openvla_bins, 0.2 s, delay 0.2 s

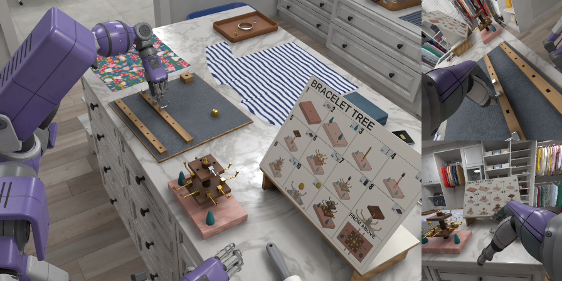R -3 267 1024, 8 0 100, 88 -47 -8, 96, tips 15 -12 123, 21 106 124, 4 106 125, -13 107 122. L -196 -161 1659, 1 77 64, -56 -53 64, 11, tips 15 -29 125, 15 -65 126, 7 -44 74, -10 -40 66. Base. Camera 1904, 0 -77 -64

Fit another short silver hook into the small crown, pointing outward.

128 128 128 128 128 128 255 128 128 128 128 128 128 128 128 128 128 128 128 127 132 130 128 128 128 27 128 128 128 128 128 128 128 128 128 128 128 128 128 128 128
